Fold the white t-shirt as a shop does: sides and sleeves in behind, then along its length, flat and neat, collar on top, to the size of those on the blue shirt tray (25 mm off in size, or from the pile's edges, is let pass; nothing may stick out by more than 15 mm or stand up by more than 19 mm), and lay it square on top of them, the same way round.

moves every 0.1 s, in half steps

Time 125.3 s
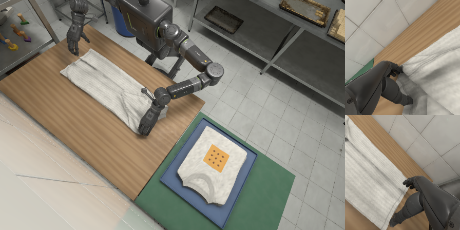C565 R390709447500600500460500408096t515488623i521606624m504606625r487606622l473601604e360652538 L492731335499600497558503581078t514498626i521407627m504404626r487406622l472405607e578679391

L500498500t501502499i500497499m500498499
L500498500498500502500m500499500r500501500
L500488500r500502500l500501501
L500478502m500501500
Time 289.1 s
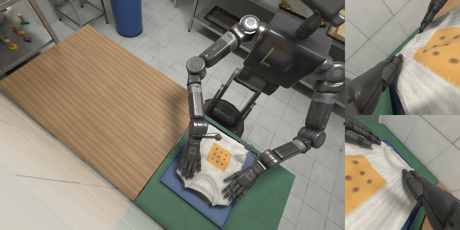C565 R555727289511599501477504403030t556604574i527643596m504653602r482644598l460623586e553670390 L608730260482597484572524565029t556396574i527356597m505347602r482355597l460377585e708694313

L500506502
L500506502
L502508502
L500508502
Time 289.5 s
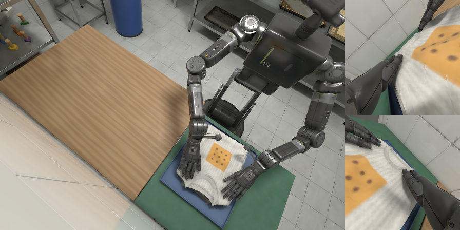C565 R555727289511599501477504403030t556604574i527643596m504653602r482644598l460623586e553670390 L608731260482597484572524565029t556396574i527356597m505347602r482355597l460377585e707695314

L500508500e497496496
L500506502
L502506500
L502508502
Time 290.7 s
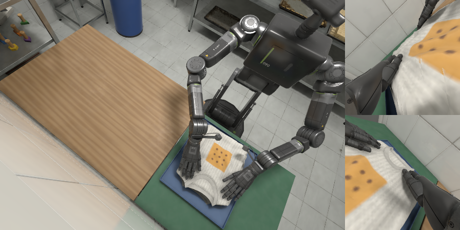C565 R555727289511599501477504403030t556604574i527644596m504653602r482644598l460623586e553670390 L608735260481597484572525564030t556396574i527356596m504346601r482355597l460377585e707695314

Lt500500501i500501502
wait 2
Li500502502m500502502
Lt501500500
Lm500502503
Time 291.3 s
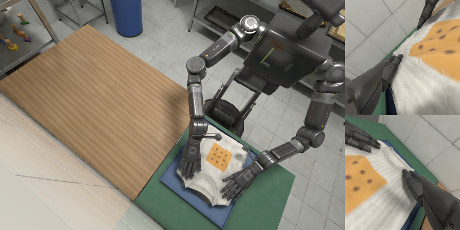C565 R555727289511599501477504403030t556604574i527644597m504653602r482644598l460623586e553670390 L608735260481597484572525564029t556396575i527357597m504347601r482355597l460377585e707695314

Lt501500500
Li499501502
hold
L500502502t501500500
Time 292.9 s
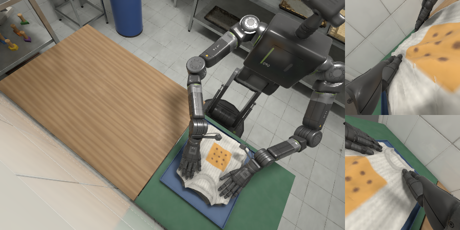C565 R555727289511599501477504403030t556604574i527644597m504653602r482644598l460623586e553670390 L604735262481597484572525565029t555396574i526357597m504347602r482355597l460377585e705696315

L495500505m501500501
Lr501500500
L499498504m501501501
Lm501500499
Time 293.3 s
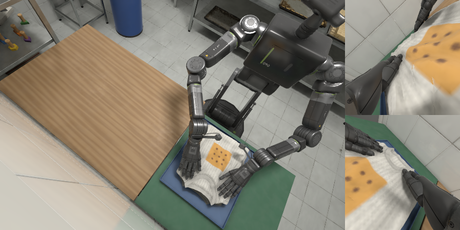C565 R555727289511599501477504403030t556604574i527644597m504653602r482644598l460623586e553670390 L604735263481597484572525565029t555396574i527357597m505347602r482355597l460377585e704696315

hold
Lm501501500
hold
Lm500501502
Lr501501501
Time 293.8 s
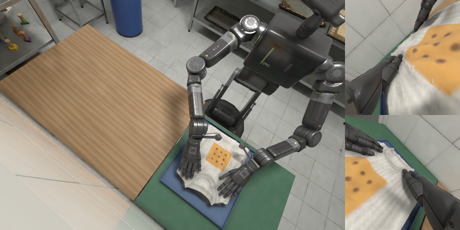C565 R555727289511599501477504403030t556604574i527644597m504653602r482644598l460623586e553670390 L604735263481597484572525565030t555396574i527357597m505346601r482355597l460377585e704696315

Lm499501502
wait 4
Lr501500501
Lm500501500
hold
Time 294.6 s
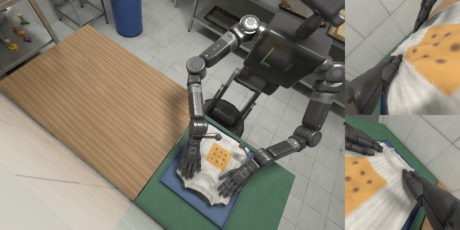C565 R555727289511599501477504403030t556604574i527644597m504653602r482644598l460623586e553670390 L604735263481597484572525565029t555396574i527357597m504347602r483354597l460377585e704696315

hold
hold
Lr500501500
hold
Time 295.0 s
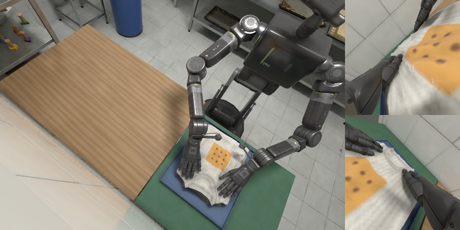C565 R555727289511599501477504403030t556604574i527644597m504653602r482644598l460623586e553670390 L604735263481597484572525565029t555396574i527357597m504347602r483355598l460377585e704696315

Lr500500499
hold
Lm500500501
Li500499500
hold
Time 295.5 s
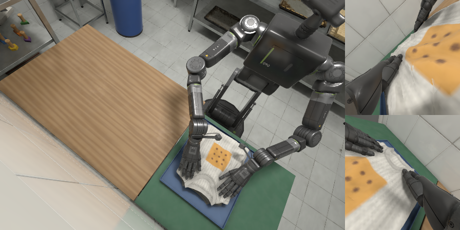C565 R555727289511599501477504403030t556604574i527644597m504653602r482644598l460623586e553670390 L604735263481597484572525565030t555396574i527356596m504346602r482355596l460377585e704696315

Lr500501501
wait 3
Lm501501501r501500501
hold
Lr501501502
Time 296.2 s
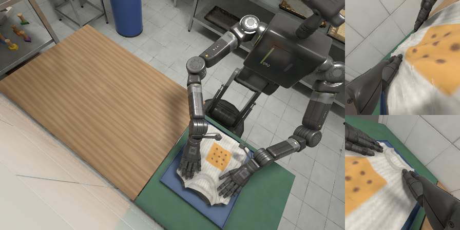C565 R555727289511599501477504403030t556604574i527644597m504653602r482644598l460623586e553670390 L604735263481597484572525565030t555396574i527356596m504347602r483355597l460377585e704696315

L500498502
R502496502 L500496502i500501500
R502494502 L500494502
R500490502 L500492502i500501500
R500488502 L500490502
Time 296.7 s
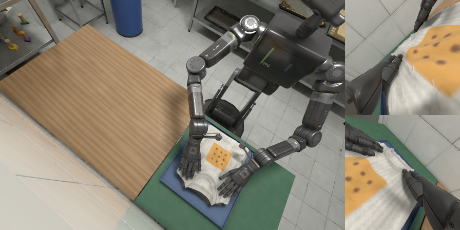C565 R555726289511599501477504403030t556604574i527644597m504653602r482644598l460623586e553669390 L604734263481597484572525565029t555396574i527357596m505347602r483355598l460377585e704696315

R500486502 L500488502r500501500
R500484502 L500484500m499500500
R500482502 L500480500m500500499r500500499
R500480502 L500478502r500499499
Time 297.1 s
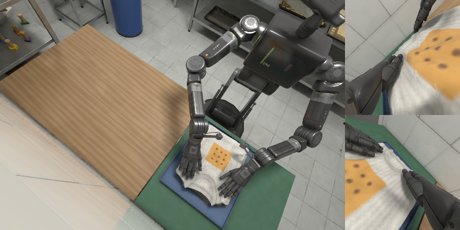C565 R555723289511599501477504403030t556604574i527644597m504653602r482644598l460623586e552668390 L604732263482597484572524565029t556397574i527357597m504347602r483356598l460377585e704695314

R503480504 L502478502
R503478504 L502478502m500499500
R503476504498502502500 L502476502500498498500
R503472504 L503474504
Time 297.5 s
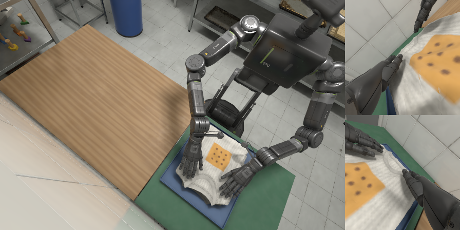C565 R555720289511599501477503403030t556604574i527644597m504653602r482644598l460623586e552667391 L604728263482597484572524565030t556397574i527357597m505346601r483355597l460377585e704694313

R505470507498504502500 L503470508502498498500
R508466513496506503500 L506466513502496500500
R511462518497506505500 L511462516502496500500
R514460522497506505500 L514462520502496498500
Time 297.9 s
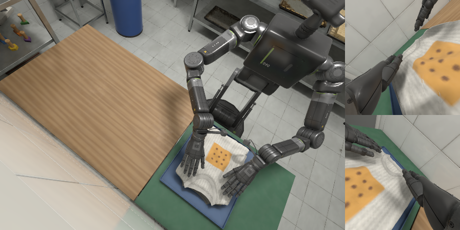C565 R556714291509600499474501404030t556604574i527644597m504653602r482644598l460623586e549665393 L605722265483597485571523567029t556397574i527357597m505346602r483355597l460377585e705693313

R516462522499506504500e485482517 L514462522502496498500
R516464524498506502500 L512462522502496498500
R514466524496506503500 L514462522502496498500
R515470526497508505500 L514462522502496498500
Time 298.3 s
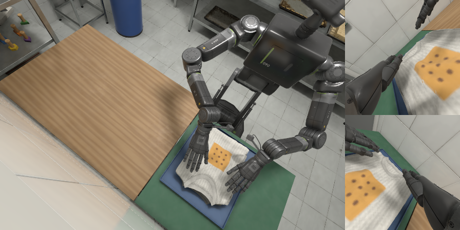C565 R559708294506600497470499405030t556604574i527644597m504653602r482644598l460623586e546662397 L607716268485598485570521569029t556397574i527357597m505346602r483355597l460377585e706692312

R517470527497508505500 L516462524502494498500
R519470529499508504500 L516462524502494498500
R518470531497506505500 L519464525502496498500
R518472533497506505500 L519464525502496498500e508488490
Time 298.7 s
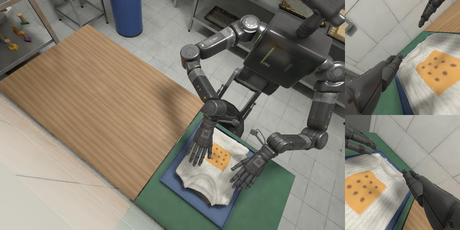C565 R562702300503600494465495407030t556604574i527644597m504653602r482644598l460623586e544661401 L611708273487598486567520571029t556397574i527357597m505346602r483355597l460377585e708691311

R518472535497506505500 L521464527504496497500
R521472537498508502500 L521464527504496497500
R521472539498508502500 L523464526502496498500
R521474541497508505500 L525462528502494498500
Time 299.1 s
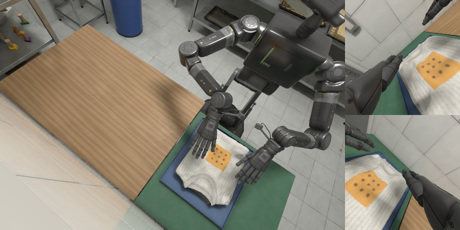C565 R566697307500600492460493409030t556604574i527644597m504653602r482644598l460623586e541660404 L615702278488598487565518574029t556397574i527357597m505346602r483355597l460377585e709689309

R522474543497506505500e489488520 L526462530502494498500
R522476545497506505500e489488520 L526462532504496497500
R522476547499508504500e491486516 L528464532502496498500
R522478547499508504500 L528464532502496498500
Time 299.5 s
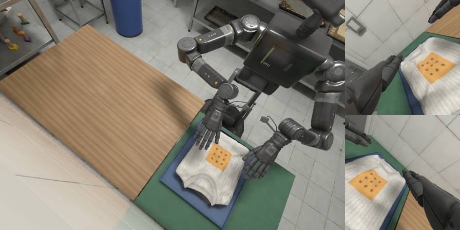C565 R569692314497599489457489410030t556604574i527644597m504653602r482644598l460623586e539658408 L619696283490599488563516576029t556397574i527357597m505346602r483355597l460377585e710687308

R522480543498506502500 L528468530502496498500
R519482539498504502500 L523470526502496498500
R516486536498504502500 L520476523502496498500
R515488530498504502500 L518478519
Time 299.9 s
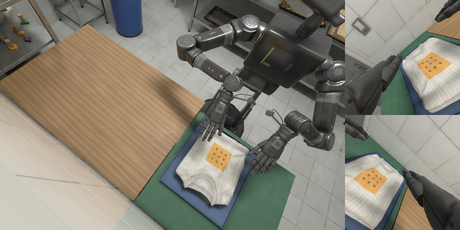C565 R573689323494599488453487413030t556604574i527644597m504653602r482644598l460623586e538657411 L624690289492599488561515578029t556397574i527357597m505346602r483355597l460377585e711686308

R512492522 L515484516502498498500
R509494517500502502500 L510488510
hold
hold
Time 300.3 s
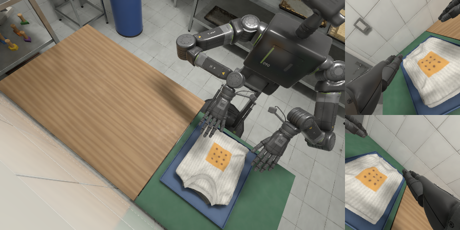C565 R575688326493599488452486414030t556604574i527644597m504653602r482644598l460623586e538657412 L626687291492599489560514579029t556397574i527357597m505346602r483355597l460377585e711685307

hold
L503498504
hold
hold
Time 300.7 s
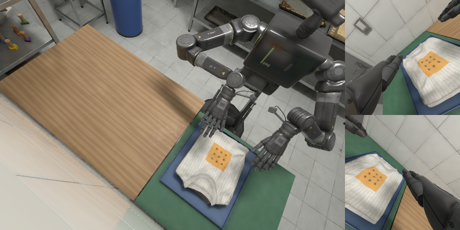C565 R575688326493599488452486414030t556604574i527644597m504653602r482644598l460623586e538657412 L626687291493599489560513579029t556397574i527357597m505346602r483355597l460377585e711685307

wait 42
R499502494498500500500
R495508485498498500500
R491516473496496501500
R487524464496496503500
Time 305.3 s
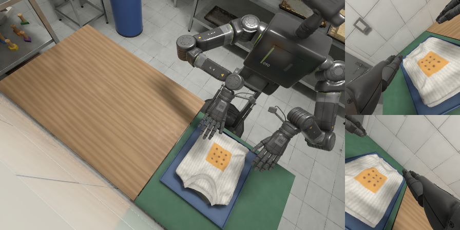C565 R574689324493599487452485413030t556604574i527644597m504653602r482644598l460623586e538658411 L626687291493599489560513579029t556397574i527357597m505346602r483355597l460377585e711685307

R487530460494496503500
R487532460494496503500
R485536460492494503500
R485538462492494503500
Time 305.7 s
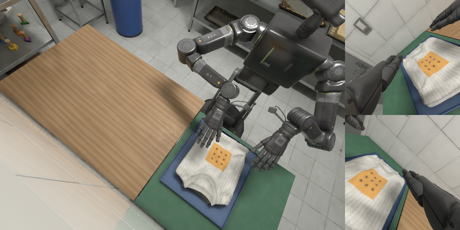C565 R571696314491598483456481412030t556604574i527644597m504653602r482644598l460623586e540662409 L626687291493599489560513579029t556397574i527357597m505346602r483355597l460377585e711685307

R486540464494494501500e507516493
R488540468494496501500e507514493
R489540470492496503500
R491542471492494503500
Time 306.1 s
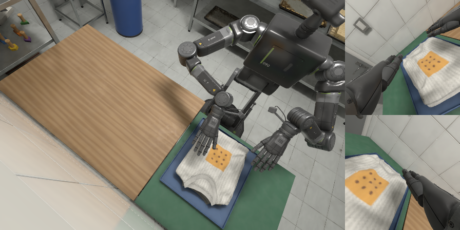C565 R568704307490597479459477412030t556604574i527644597m504653602r482644598l460623586e542665408 L626687291493599489560513579029t556397574i527357597m505346602r483355597l460377585e711685307

R489546473494494503500
R490546475494496503500
R490548477494496501500
R492550479494496501500
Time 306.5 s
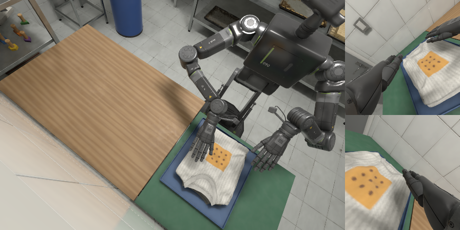C565 R566714302490596475463473411030t556604574i527644597m504653602r482644598l460623586e544670407 L626687291493599489560513579029t556397574i527357597m505346602r483355597l460377585e711685307

R491552483494496503500
R493550485494498503500
R494542489e509518496
R497528492496498501500e508510497
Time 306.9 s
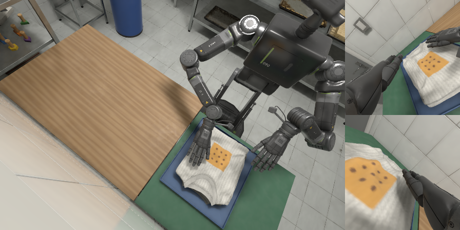C565 R564723299489596472465470411030t556604574i527644597m504653602r482644598l460623586e546675406 L626687291493599489560513579029t556397574i527357597m505346602r483355597l460377585e711685307

R498512498
hold
hold
hold
hold
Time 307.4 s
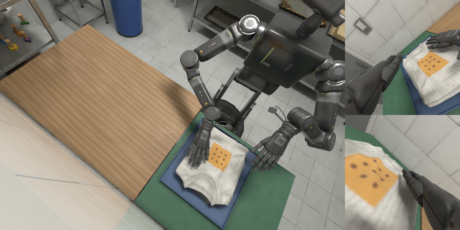C565 R564726298489595471466469411030t556604574i527644597m504653602r482644598l460623586e547676406 L626687291493599489560513579029t556397574i527357597m505346602r483355597l460377585e711685307

R500502502
R500506502
R502508502
R502506500
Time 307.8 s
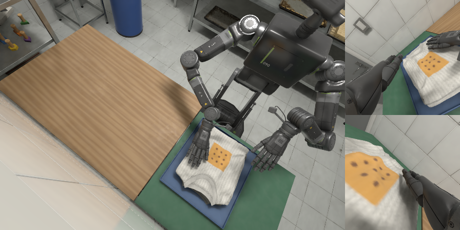C565 R564727298489595471466469411030t556604574i527643597m504653602r482644598l460623586e547677406 L626687291493599489560513579029t556397574i527357597m505346602r483355597l460377585e711685307

R502508500
R500508502
R500508502
R500506502
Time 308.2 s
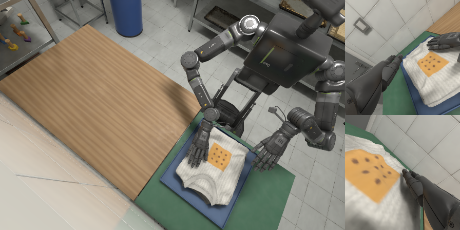C565 R564729298489595471465469411030t556604574i527643597m504653602r482644598l460623586e548678406 L626687291493599489560513579029t556397574i527357597m505346602r483355597l460377585e711685307

R502506502
R502506502
R502508502
R500508502
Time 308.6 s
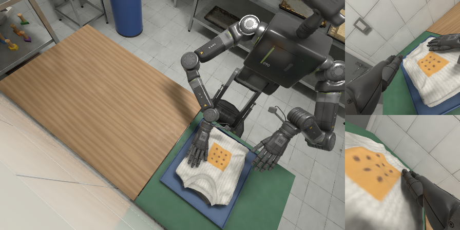C565 R564731298489595471466469411030t556604574i527644597m504653602r482644598l460623586e548679406 L626687291493599489560513579029t556397574i527357597m505346602r483355597l460377585e711685307

R500508502
R500508502
R502508502
R502506500
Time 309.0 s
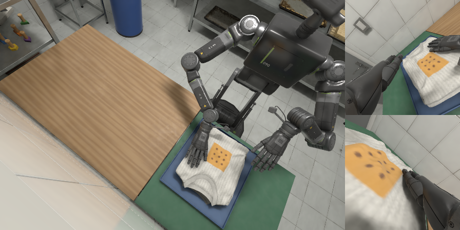C565 R564733298489595471465469411030t556604574i527644597m504653602r482644598l460623586e549680406 L626687291493599489560513579029t556397574i527357597m505346602r483355597l460377585e711685307

R500506500
R500508502
R500508502
R500508502
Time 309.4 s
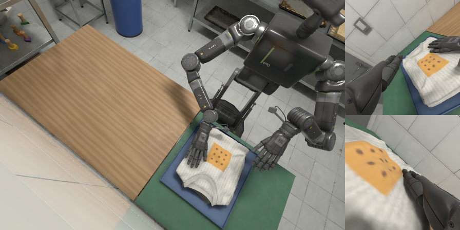C565 R564734298489595471466469411030t556604574i527644597m504653602r482645598l460623586e549681406 L626687291493599489560513579029t556397574i527357597m505346602r483355597l460377585e711685307

hold
hold
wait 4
Ri500499500
hold
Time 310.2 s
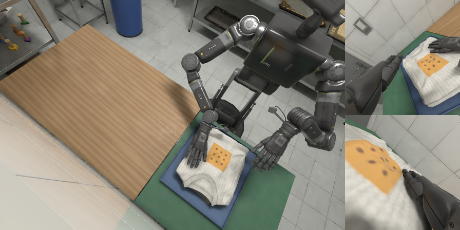C565 R564735298489595471466469411030t556604574i527643597m504653602r482645598l460623586e549681407 L626687291493599489560513579029t556397574i527357597m505346602r483355597l460377585e711685307

hold
Rr501500500
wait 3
Rr499500500
hold
Ri500500501
hold
R504498499
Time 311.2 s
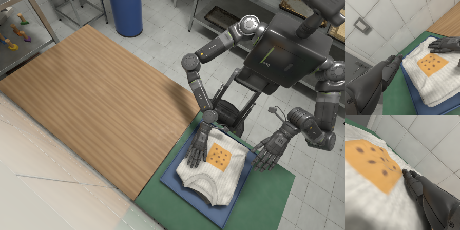C565 R564735298489595471466469411030t556604574i527644597m504653602r482645597l460623586e549681406 L626687291493599489560513579029t556397574i527357597m505346602r483355597l460377585e711685307

R506498499
R508498497
R508500497
R508500497
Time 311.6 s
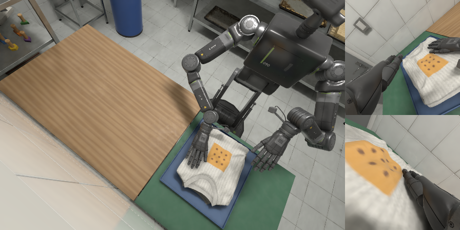C565 R565735297489595471465469411030t556604574i526643597m504653602r482645597l460623586e550681406 L626687291493599489560513579029t556397574i527357597m505346602r483355597l460377585e711685307

R508498497
R509498496i501500500m501499500
R509498496
R508498497
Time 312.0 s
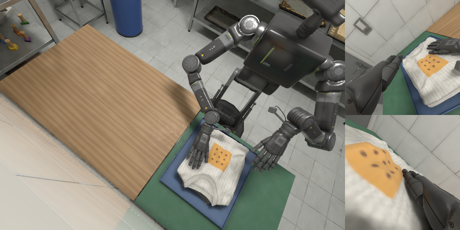C565 R566735296489595471465469412029t556604574i527643597m505653602r482645597l460623586e551682405 L626687291493599489560513579029t556397574i527357597m505346602r483355597l460377585e711685307

R508498497
R508498497
R508498499m500500501
R508498499i500500499
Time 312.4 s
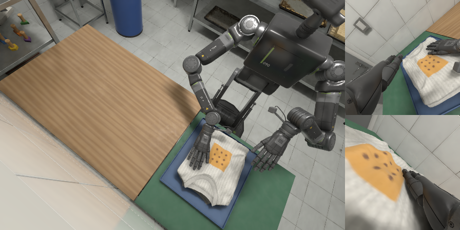C565 R567735296489595471465469412030t556604574i527643597m505653602r482645597l460623586e551682404 L626687291493599489560513579029t556397574i527357597m505346602r483355597l460377585e711685307

R509498496
R509498496e502494489
R506498497
R504498499i500500501
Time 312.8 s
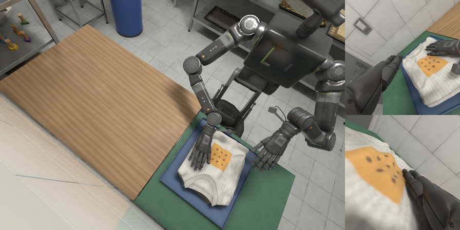C565 R568735295489595471465469412030t556604574i527644596m504653602r482645597l460623586e552681403 L626687291493599489560513579029t556397574i527357597m505346602r483355597l460377585e711685307

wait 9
Rm501500500
hold
hold
hold
hold
Rm500500501
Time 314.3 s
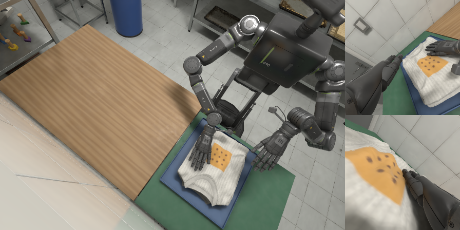C565 R569735295489595471465469411030t556604574i527644597m505653602r482645597l460623586e552682402 L626687291493599489560513579029t556397574i527357597m505346602r483355597l460377585e711685307

hold
hold
Rm500501499
Rm499501498
Rm499501498
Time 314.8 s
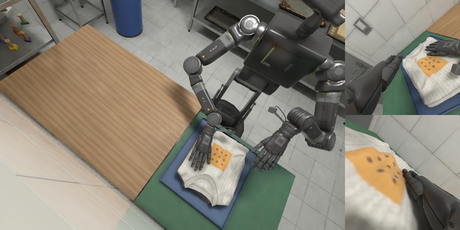C565 R569735295489595471465469411030t556604574i527644597m505654601r482645597l460623586e552682402 L626687291493599489560513579029t556397574i527357597m505346602r483355597l460377585e711685307

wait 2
Rm500502497
hold
Rm500502496 L498500498
Rm501502496 L495502495500502502500
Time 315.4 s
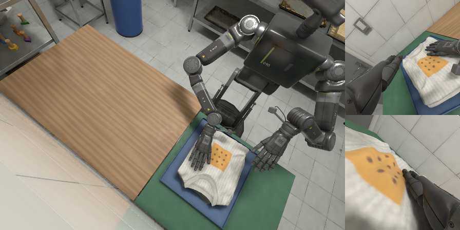C565 R569735295489595471465469411029t556604574i527644597m504653603r482645597l460623586e552682402 L626688291493599489560513579029t556397574i527357597m505346602r483355597l460377585e711685307

Rm501502495 L490506488498506502500
Rm501503494 L487512482496510503500
Rm500504492 L482520477496512503500
Rm500500501 L479524475497512505500
